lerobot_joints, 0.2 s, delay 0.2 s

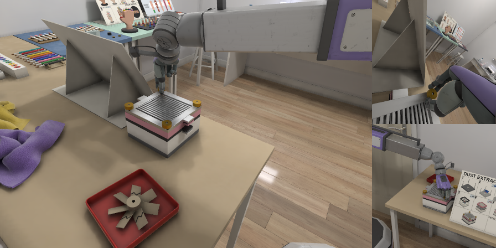R joints -4 80 193 -33 -61 64, 797 -25 878, -1 0 -100, 66 -75 0, 20, tips 16 30 122, 25 64 123, 6 66 124, -8 28 67, -17 31 57. Torso joints 695. Base. Camera 391 517 1216, 40 -71 -58, -85 -52 5
{"j1.pos": -4.2, "j2.pos": 80.2, "j3.pos": 193.4, "j4.pos": -33.5, "j5.pos": -60.5, "j6.pos": 64.2, "grip.pos": 22, "thumb_x.pos": 15.6, "thumb_y.pos": 29.5, "thumb_z.pos": 122.2, "index_x.pos": 25.0, "index_y.pos": 64.1, "index_z.pos": 123.1, "middle_x.pos": 6.5, "middle_y.pos": 65.8, "middle_z.pos": 123.7, "ring_x.pos": -8.0, "ring_y.pos": 28.2, "ring_z.pos": 66.8, "little_x.pos": -16.7, "little_y.pos": 30.8, "little_z.pos": 57.3, "t1.pos": 694.7, "forward.pos": 0.0, "left.pos": 0.0, "turn_left.pos": 0.0}

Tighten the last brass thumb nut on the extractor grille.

{"j1.pos": 3.2, "j2.pos": 79.7, "j3.pos": 166.1, "j4.pos": 0.5, "j5.pos": -43.1, "j6.pos": -0.8, "grip.pos": 35, "thumb_x.pos": 15.3, "thumb_y.pos": 23.4, "thumb_z.pos": 122.1, "index_x.pos": 24.1, "index_y.pos": 73.0, "index_z.pos": 123.2, "middle_x.pos": 6.4, "middle_y.pos": 73.2, "middle_z.pos": 123.3, "ring_x.pos": -8.0, "ring_y.pos": 28.2, "ring_z.pos": 69.9, "little_x.pos": -16.7, "little_y.pos": 29.8, "little_z.pos": 62.3, "t1.pos": 694.6, "forward.pos": 0.0, "left.pos": 0.0, "turn_left.pos": 0.0}
